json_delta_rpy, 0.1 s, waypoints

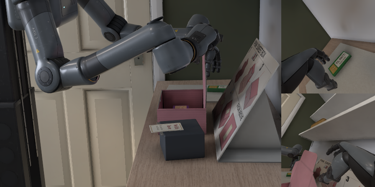R 559 -215 288, 24 82 -52, 52 34 78, 46, tips 17 3 124, 27 88 125, 6 44 75, -13 40 67. L 614 287 100, -1 0 -100, -42 -91 1, 70, tips 16 -4 124, 27 -90 125, 6 -90 125, -16 -90 121. Base. Camera 494 -1452 506, -9 96 -27, 100 8 -5

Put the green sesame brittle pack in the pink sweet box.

{"right": {"position": {"x": -0.4, "y": 0.1, "z": -0.5}, "rotation": {"roll": -0.3, "pitch": 0.0, "yaw": -0.2}, "thumb": {"thumb_x": 0.1, "thumb_y": 0.1, "thumb_z": 0.0}, "index": {"index_x": 0.1, "index_y": -0.5, "index_z": -0.2}, "middle": {"middle_x": 0.0, "middle_y": 1.0, "middle_z": -0.2}, "ring": {"ring_x": 0.0, "ring_y": 0.1, "ring_z": 0.0}}, "left": {"position": {"x": 48.7, "y": 30.3, "z": -6.8}, "rotation": {"roll": 0.1, "pitch": -0.3, "yaw": 14.6}, "thumb": {"thumb_x": 0.1, "thumb_y": 0.0, "thumb_z": 0.0}, "index": {"index_x": 0.3, "index_y": 0.7, "index_z": 0.0}, "middle": {"middle_x": 0.0, "middle_y": 0.6, "middle_z": 0.0}, "ring": {"ring_x": -0.3, "ring_y": -0.2, "ring_z": 0.0}}, "base": {"forward": 0.5, "left": 0.0, "turn_left": 0.0}}
